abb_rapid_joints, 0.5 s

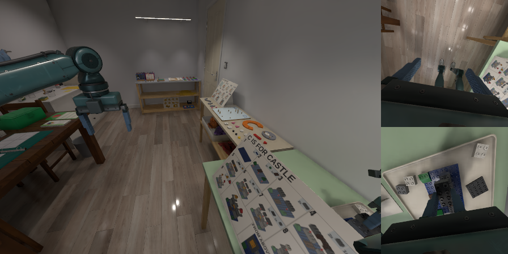R joints 70 115 -95 97 -84 66 -15, 199 -630 104, 0 0 -100, -8 -100 0, 30. L joints 108 31 -90 74 103 -103 44, 533 183 346, 0 0 -100, 0 -100 0, 110. Torso joints 400. Base. Camera 118 -17 572, 85 -16 -51, -19 -98 0
T_ROB_R: MoveAbsJ [70.0,114.7,-94.9,97.1,-84.4,65.9,-14.8], vmax, fine, tool0;
T_ROB_R: g_MoveTo 30.5;
T_ROB_L: MoveAbsJ [108.2,31.4,-90.0,74.3,102.6,-103.2,44.4], vmax, fine, tool0;
T_ROB_L: g_MoveTo 110.0;
Set_torso [400.1];
Set_base [0.0,0.0,0.0];

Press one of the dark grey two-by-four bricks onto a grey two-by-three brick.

T_ROB_R: MoveAbsJ [69.6,112.4,-97.3,93.4,-83.5,63.3,-18.0], vmax, fine, tool0;
T_ROB_R: g_MoveTo 0.0;
Set_base [-0.1,0.0,0.0];
